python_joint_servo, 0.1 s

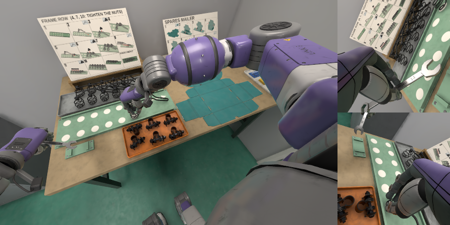R joints 102 49 -97 119 55 -49 37, 456 -64 154, 0 0 -100, 71 70 0, 6, tips 15 36 124, 24 57 125, 6 58 125, -10 40 66. L joints 57 72 -62 124 7 -44 41, 496 264 139, 45 26 -86, -80 54 -26, 7, tips 14 -37 125, 22 -59 126, 4 -59 125, -10 -41 66. Torso joints 462. Base. Head -30 55. Camera 134 -36 559, 50 -29 -82, -50 -87 0
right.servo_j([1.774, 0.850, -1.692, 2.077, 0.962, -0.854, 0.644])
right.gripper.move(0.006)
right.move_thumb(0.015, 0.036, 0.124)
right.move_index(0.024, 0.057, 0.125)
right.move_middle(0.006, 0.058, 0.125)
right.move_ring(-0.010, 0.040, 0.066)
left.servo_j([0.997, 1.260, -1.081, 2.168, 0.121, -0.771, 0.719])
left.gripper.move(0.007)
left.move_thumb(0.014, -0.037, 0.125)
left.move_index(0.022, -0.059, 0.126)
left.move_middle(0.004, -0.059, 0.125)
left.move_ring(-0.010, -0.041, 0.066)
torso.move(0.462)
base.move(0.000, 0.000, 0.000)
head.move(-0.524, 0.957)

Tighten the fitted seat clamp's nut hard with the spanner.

right.servo_j([1.791, 0.834, -1.718, 2.050, 1.072, -0.785, 0.451])
right.gripper.move(0.037)
right.move_thumb(0.015, 0.020, 0.124)
right.move_index(0.024, 0.074, 0.125)
right.move_middle(0.006, 0.074, 0.125)
left.servo_j([1.035, 1.304, -1.062, 2.222, 0.179, -0.787, 0.675])
left.gripper.move(0.000)
left.move_thumb(0.015, -0.054, 0.119)
left.move_index(0.021, -0.051, 0.123)
left.move_middle(0.004, -0.052, 0.122)
left.move_ring(-0.010, -0.041, 0.065)
